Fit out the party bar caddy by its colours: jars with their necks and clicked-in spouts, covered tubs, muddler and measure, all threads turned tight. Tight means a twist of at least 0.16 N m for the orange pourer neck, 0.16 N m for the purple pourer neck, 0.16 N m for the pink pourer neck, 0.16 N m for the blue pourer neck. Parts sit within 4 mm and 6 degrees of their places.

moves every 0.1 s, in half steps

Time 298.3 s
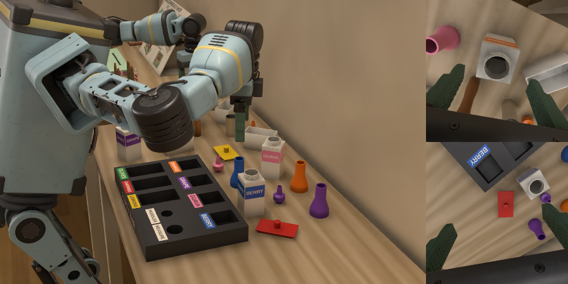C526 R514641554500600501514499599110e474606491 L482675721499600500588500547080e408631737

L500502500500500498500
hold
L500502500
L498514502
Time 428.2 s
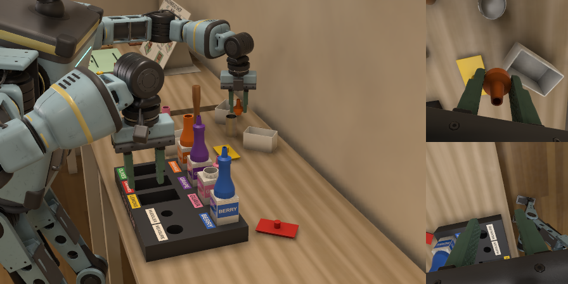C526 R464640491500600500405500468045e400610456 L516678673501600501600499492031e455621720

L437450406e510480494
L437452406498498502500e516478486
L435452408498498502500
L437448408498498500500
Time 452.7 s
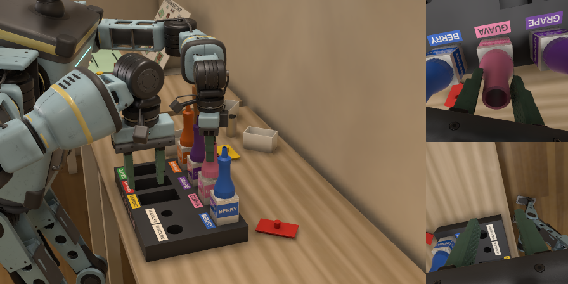C526 R464641491500600500405500468045e400610456 L495669575500600500508500600036e475611650

L500500500500500500488
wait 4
L500500500500500500495
hold
hold
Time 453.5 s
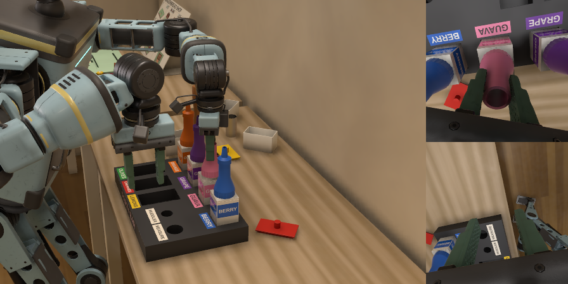C526 R464641491500600500405500468045e400610456 L495669575500600499508501600028e475611650

L500500500500546500500
L500500500502592500500e500496498
L500500500502608500500
L500500500500608500500
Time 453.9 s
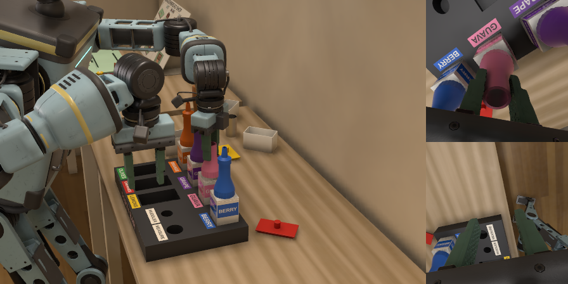C526 R464641491500600500405500468045e400610456 L495669575500600500558500582028e475611650

L500500500500608500500e500500500
L500500500502610500500
L500500500502610500500
L500500500502608500500e500500500
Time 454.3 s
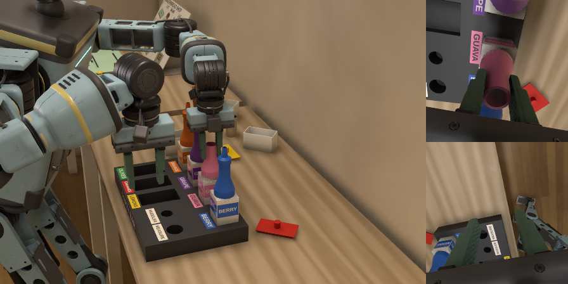C526 R464641491500600500405500468045e400610456 L495669575500600500599500514028e475612650

L500502500502610500500
L500502500502610500500
L500502500502608500500e498498502
L500502500502608500500
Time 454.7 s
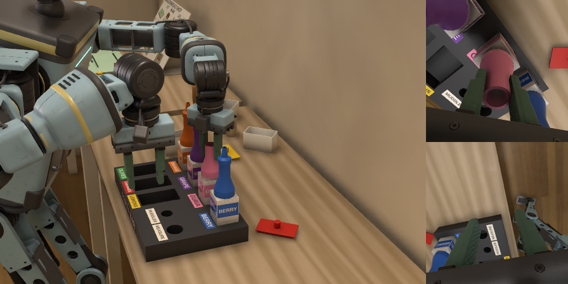C526 R464641491500600500405500468045e400610456 L495669575500600499578499437028e475612650

L500502500502610500500
L500502502500608500500
L500502502500610500500e502498498
L500502500502610500500
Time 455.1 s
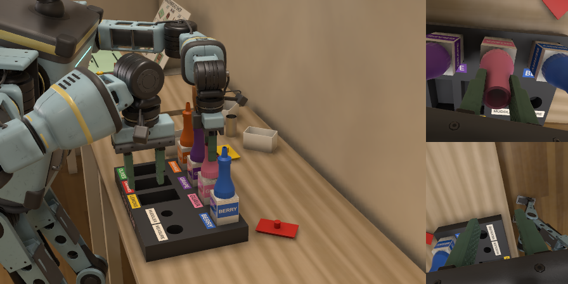C526 R464641491500600500405500468045e400610456 L495669575500600499507499400028e475612650

L500502500502608500500
L500502502502608500500e500500500
L500502502500608500500
L500502502500602500510
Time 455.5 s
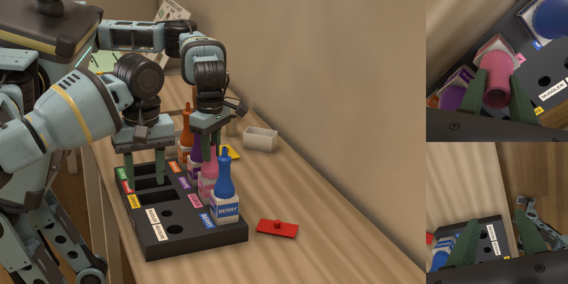C526 R464641491500600500405500468045e400610456 L495669575500600499432500427027e475613650

L500502500502564500509
hold
L500498500500504500500
L500498500500492500500
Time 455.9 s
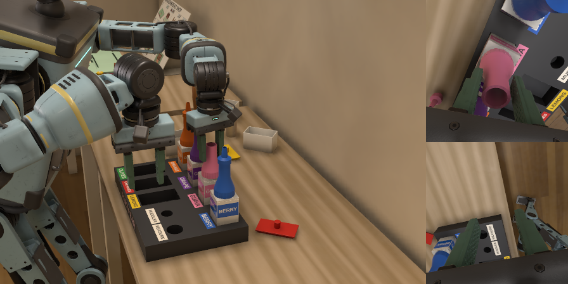C526 R464641491500600500405500468045e400610456 L495670575500600500414500449036e475613650

L500500500500456500500e500492500
L500500500500418500500
L500500500498400500500
L500500500498396500500
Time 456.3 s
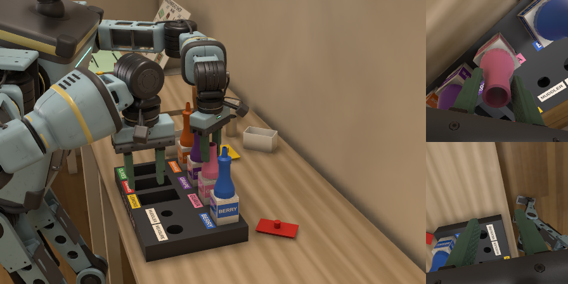C526 R464641491500600500405500468045e400610456 L495669575500600500450500413036e475613650

L500500500500396500500e500496500
L500500500500396500500
L500500500500396498500
L500500500500396500500e498498498
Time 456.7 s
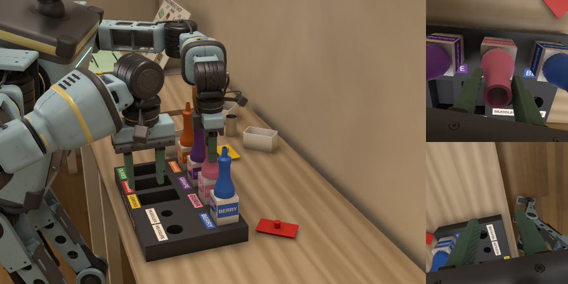C526 R464641491500600500405500468045e400611456 L495670575500600500526500403036e475613650

L500500500500396500500
L500500500500396500500
L500504500500398500500e500498502
L500500500500396500500
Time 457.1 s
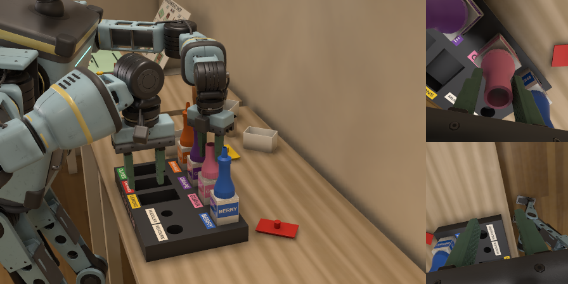C526 R465641491500600500405500468045e400610456 L495670575500600500586500449036e475612650

L500498500500396500500
L500500500498396500500e502498498
L500500500500396498500
L500500500500396498500
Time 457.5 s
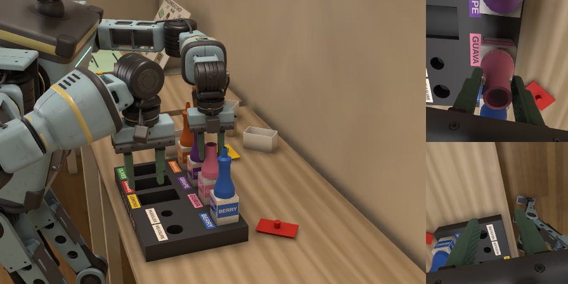C526 R464641491500600500405500468045e400610456 L495670575500600500597500525036e475612650

L500500498498396500500
L500500500498396500500e500496500
L500500502500396500500
L500500500500398500500
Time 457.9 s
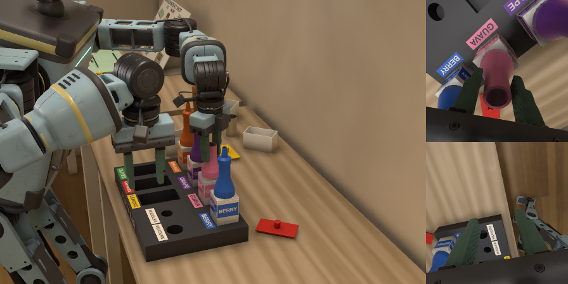C526 R465640491500600500405500468045e400610456 L495669575500600500559500581036e475611650

L500502500500398500500e500498500
L500500500498404500500
L500498500498440500500
L500498500500478500500
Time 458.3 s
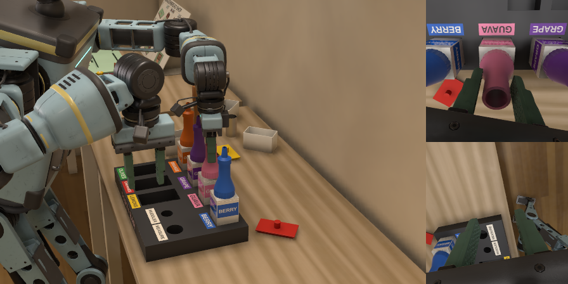C526 R464641491500600500405500468045e400610456 L495670575500600499490501599036e475612650

L500500500
L500500500500500500487
hold
L500500500
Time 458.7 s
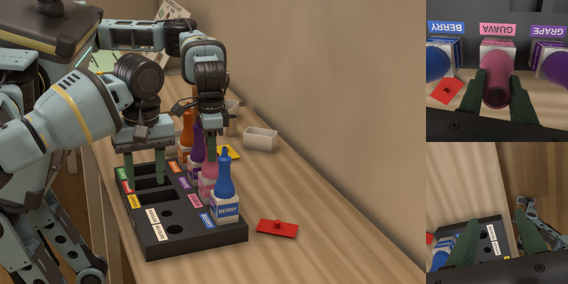C526 R464641491500600500405500468045e400610456 L495669575500600500488500599028e475612650

hold
L500500500500508500500
L500500500500546500495
L500502500500586500500
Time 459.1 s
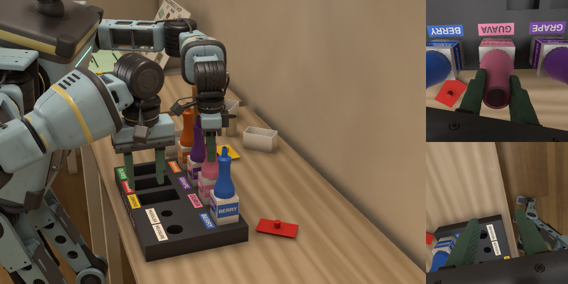C526 R464641491500600500405500468045e400610456 L495669575500600499502501600028e475612650

L500502500502604500500e500496498
L500502500502608500500
L500502500502610500500
L500502500502608500500
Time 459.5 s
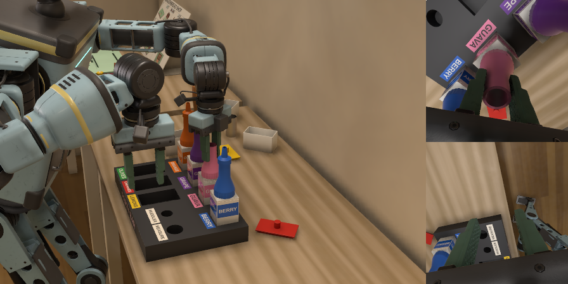C526 R464641491500600500405500468045e400611456 L495670575500600499573500568028e475612650

L500502500502608500500e498498498
L500502500502608500500
L500502500502610500500
L500502500502610500500e500498500
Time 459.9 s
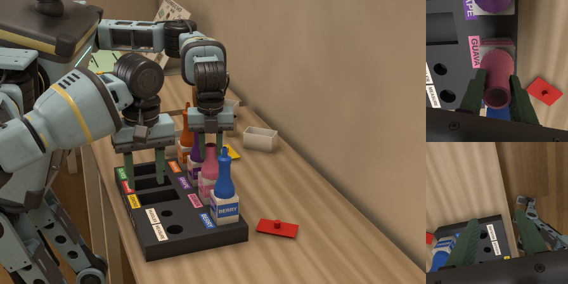C526 R464640491500600500405500468045e400610456 L495670575500600500600500504028e475613650

L500502500500608500500
L500502500502608500500
L500502500502610500500
L500502500500608500500e500496500
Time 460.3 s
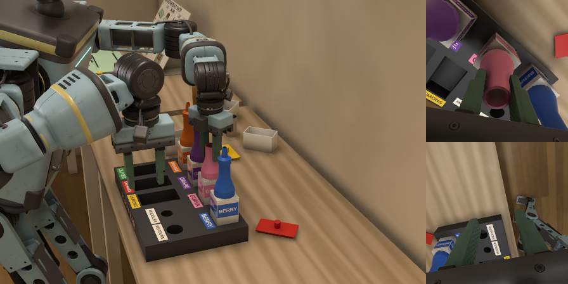C526 R464641491500600500405500468045e400610456 L495670575500600500563500422028e475613650

L500502502500608500500
L500500500502610500500
L500500500502608500500
L500500500500610500500e500498500
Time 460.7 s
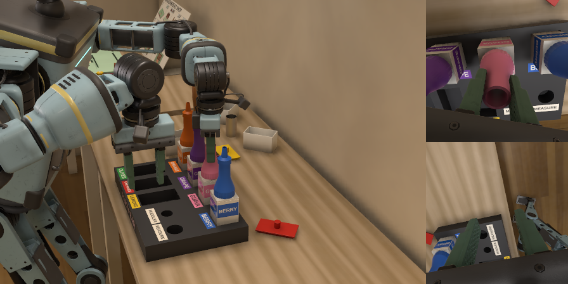C526 R465641491500600500405500468045e400610456 L495670575500600500488500401028e475613650

L500500502500610500500
L500502502502604500500
L500502500502564500500
L500502500502524500500
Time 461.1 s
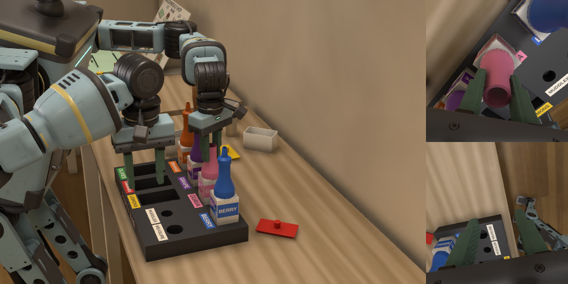C526 R464641491500600500405500468045e400610456 L495670575500600499429499430028e475613650

hold
hold
L498502500500502500511
hold
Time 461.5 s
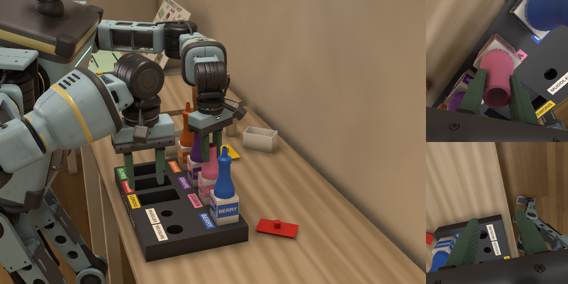C526 R465641491500600500405500468045e400610456 L495670575500600499427499432035e475613650

hold
hold
L502496500
L502478500
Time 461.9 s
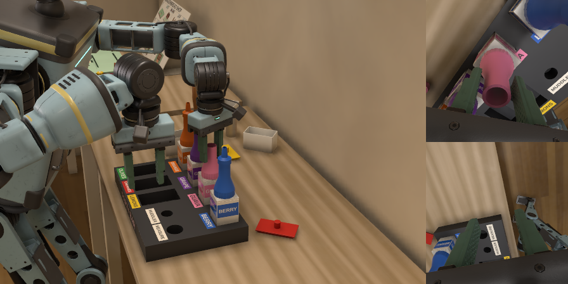C526 R464641491500600500405500468045e400610456 L495669575500600500427500432039e475613650

L500456502
L498424504500498500500e500452504
L500398512500492500518e498438508
L503388530500486500500e497438524
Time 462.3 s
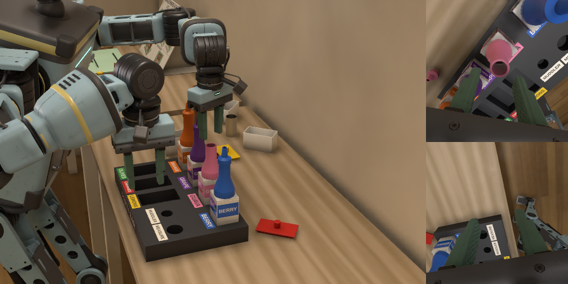C526 R464641491500600500405500468045e400610456 L495651577500600500429500429049e475604651

L506396554500484500500
L508430586500482500500
L511466608500480500500
L513502618500480502500e497504612
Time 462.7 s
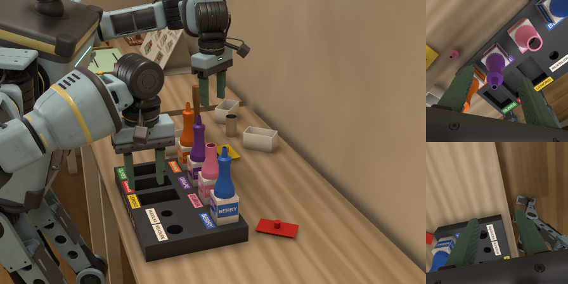C526 R465641491500600501405500468045e400610456 L497638597501600499440500420057e475597667

L513528618502482502500e491514610
L511550614502482500500e487528604
L511564606502480500500e481538597
L511582592500480500500e478544583
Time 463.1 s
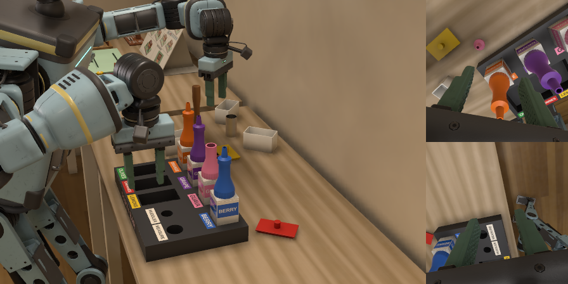C526 R464640491500600500405500468045e400610456 L499650621501600500452500412057e472602690

L508596576500482500500
L506612554502482502500
L505616534502482500500
L503618518500482500500
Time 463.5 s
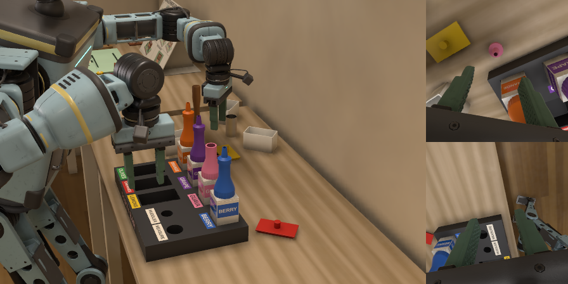C526 R465641491500600500405500468045e400610456 L500675631500600500465500406057e468615701

L500612508500484500500e496550500
L502586502500488498500e500534494
L502556500500494498500
L498528498
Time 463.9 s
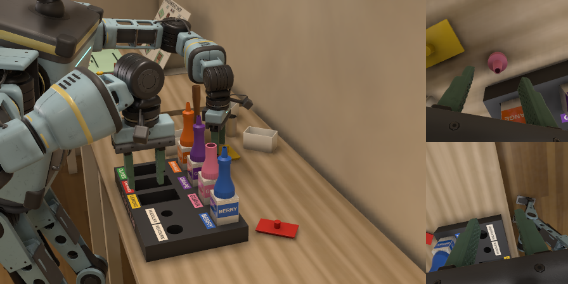C526 R465641491500600500405500468045e400610456 L500691632500600500472500404057e468623700

L500508500
hold
L500500500
L500502500
L498518498
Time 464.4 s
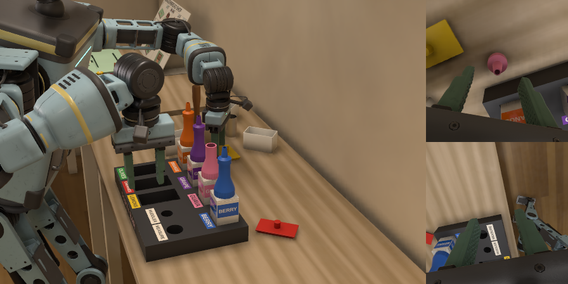C526 R464641491500600500405500468045e400610456 L501692632500600500472500404057e468624700

L498536498
L500556500
L500566500
L500556500
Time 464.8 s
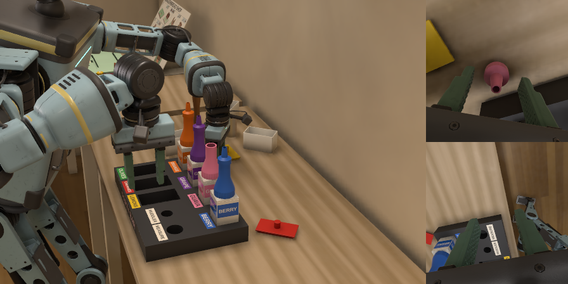C526 R465641491500600500405500468045e400610456 L500704631500600500472500404057e467630699

L500536500
L500518500500500500500
hold
L500500500
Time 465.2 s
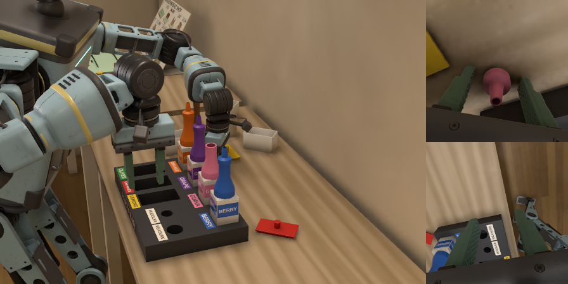C526 R464641491500600500405500468045e400610456 L500708631500600500472500404057e467632698

L500500500500500500466
hold
hold
hold
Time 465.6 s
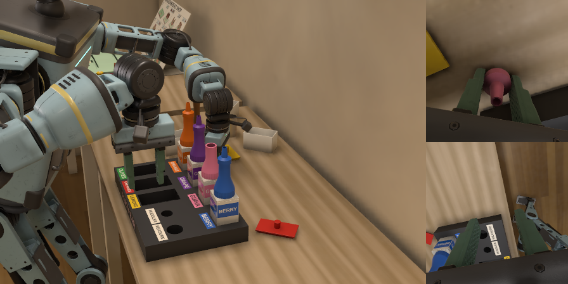C526 R464641491500600500405500468045e400610456 L500708631500600500472500404031e467633698

hold
hold
L500478500
L500452498
L508422486500498500500e512458496
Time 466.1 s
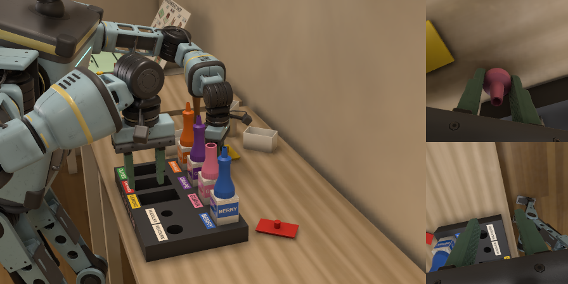C526 R465641491500600500405500468045e400610456 L500701631500600500472500404031e467630699

L513402470e517448482
L525394447500498500500e525448457
L532402431500496500500
L534410417
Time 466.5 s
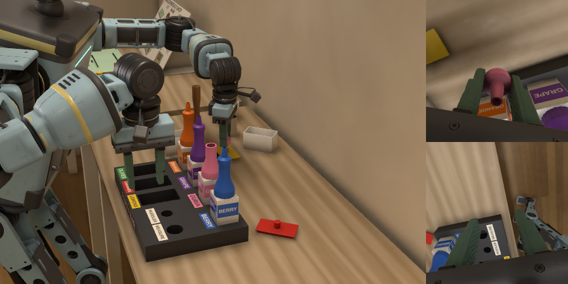C526 R464641491500600500405500468045e400610456 L505682621500600500474500403031e472620690

L532414411500496500500
L519418405500496500500
L505422402500496500500
L481430398e503458410
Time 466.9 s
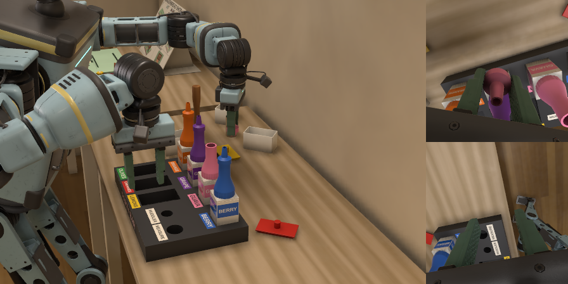C526 R465641491500600500405500468045e400610456 L509661598500600500477500403031e476611670

L461442399500496500500e498460418
L443454402
L437470412500496500500
L452492437
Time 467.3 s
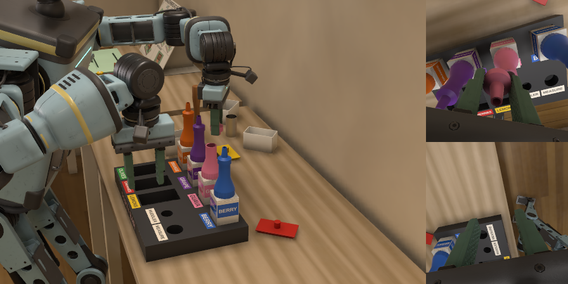C526 R464641491500600500405500468045e400610456 L499653580500600501479501402031e475605652

L473514463
L490514484498500500500
L496506496
hold
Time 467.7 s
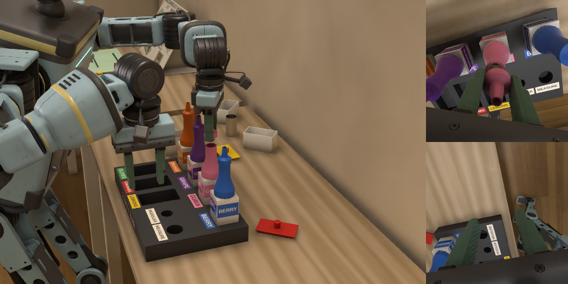C526 R465641491500600500405500468045e400610456 L495655575500600500480500402031e475606649

hold
hold
L502504502
L502508504
L502510504
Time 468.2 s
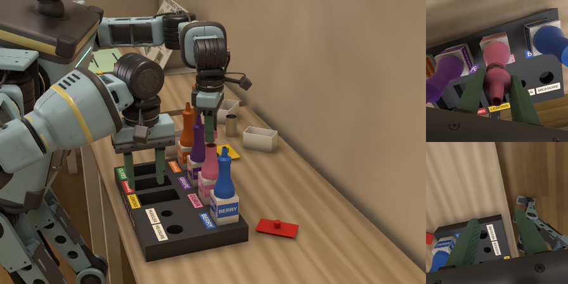C526 R464641491500600500405500468045e400610456 L495656575500600500480500402031e475607649

L500512502
L500512500
L500510498
L500510498
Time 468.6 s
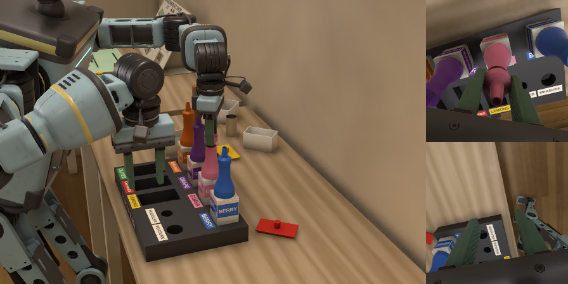C526 R464641491500600500405500468045e400610456 L495658575500600500480500402031e475608649

L500512500
L500512500
L500510500
L500510500
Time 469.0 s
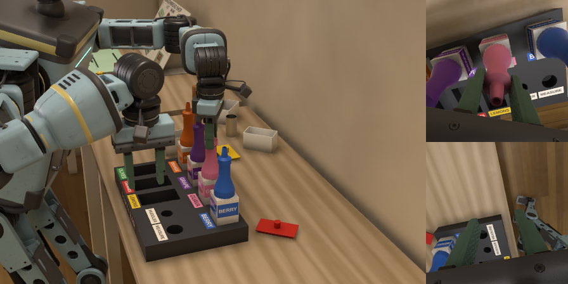C526 R464641491500600500405500468045e400610456 L495661575500600500480500402031e475609649

L500512500
L500512500
L500518500
L500522500
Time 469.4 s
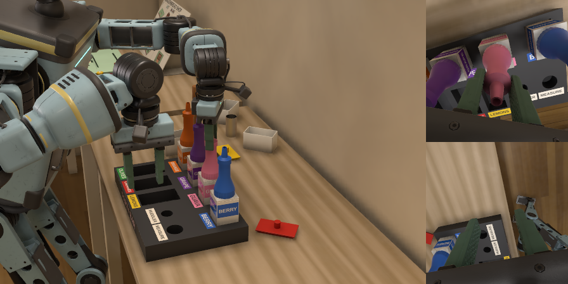C526 R464641491500600500405500468045e400610456 L495661575500600500480500402031e475610649

L500526502
L500532502e500508500
L500536502
L502540500
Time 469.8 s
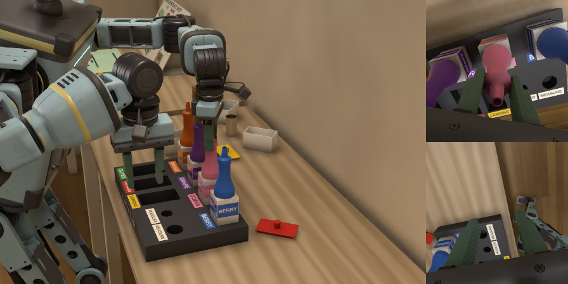C526 R464641491500600500405500468045e400610456 L495662575501600499480499402032e475609650

L504502500500500500500
L502496500
hold
hold
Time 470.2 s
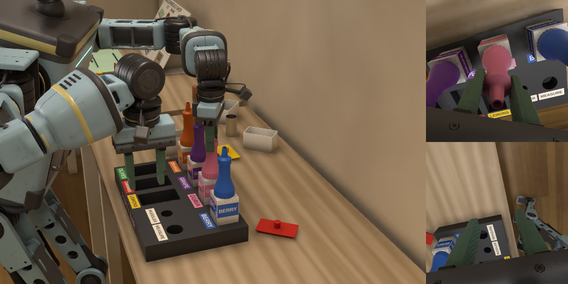C526 R465641491500600500405500468045e400610456 L495662575500600499480499402031e475610650

L498496500500500500500
L500498500
hold
hold
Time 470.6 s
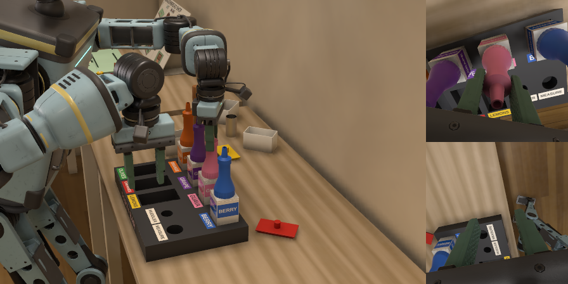C526 R465641491500600500405500468045e400610456 L495662575500600499480499402031e475609650

L498500500502500500514
hold
hold
hold
L500500502
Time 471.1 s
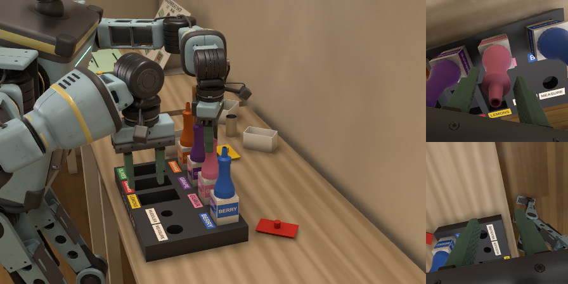C526 R465641491500600500405500468045e400610456 L495662575500600500480500402045e475609649

L500486502
L500464500
L502432504500490500500
L504404510500474502534e494446504
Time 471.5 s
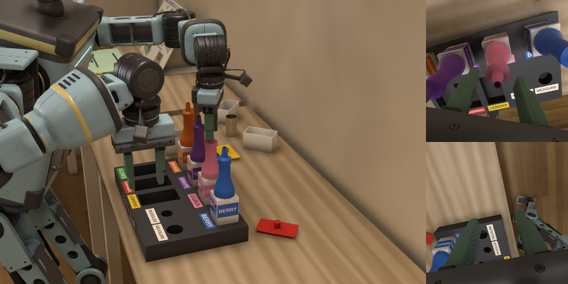C526 R465641491500600500405500468045e400610456 L495651576500600500485500401046e475605649

L515408536500452500500e497446526
L528434567500432500500e502462554
L539476593500422500500
L545510603500420500500
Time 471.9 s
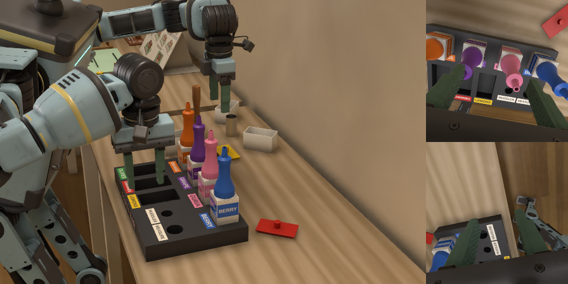C526 R464641491500600500405500468045e400610456 L502640591501600500536500407079e475597660

L545536605500420500500
L543544603500420500500e498520584
L541548601502420500500e494518578
L541548601502420500500e490522572
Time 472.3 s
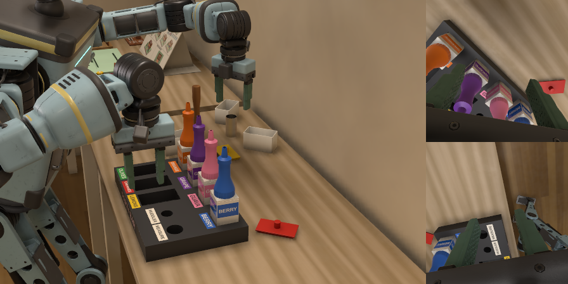C526 R464641491500600500405500468045e400610456 L511650614500600501583501444079e475602679

L541550601502420500500e488526568
L543548599500420498500e486522562
L541554601500418500500e484526558
L541548599500418498500e483524552
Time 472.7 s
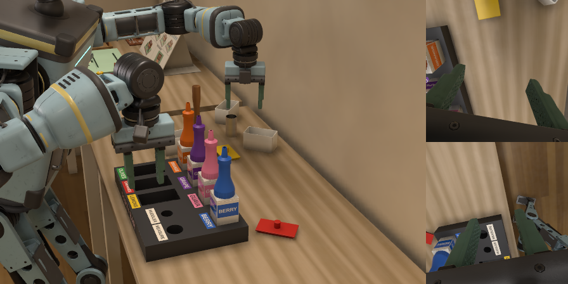C526 R464640491500600500405500468045e400610456 L520660636500600500600500503079e471607693

L541552601502420500500e483524544
L541552599500420500500e485524538
L541550599500420498500e485522534
L539556599502420498500
